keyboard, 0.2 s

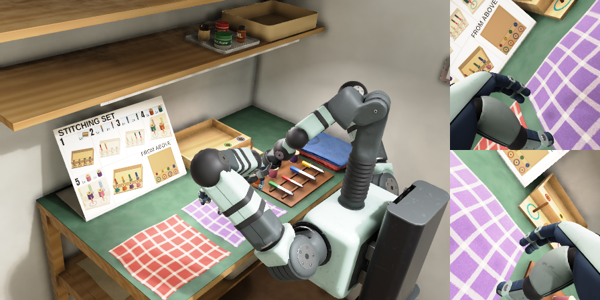R 164 905 1297, 0 100 0, -71 0 70, 54, tips 13 7 105, 20 75 106, 5 73 105, -8 34 55. L 28 906 1160, 0 100 0, 72 0 -70, 55, tips 13 -7 105, 20 -75 106, 5 -74 105, -8 -34 55. Base. Camera 976, 4 51 86, 100 -7 0

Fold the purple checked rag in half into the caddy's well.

R> f11 s1 thumb 0 -11 1 index 0 2 0 middle 0 5 0 ring 0 0 2 L> f11
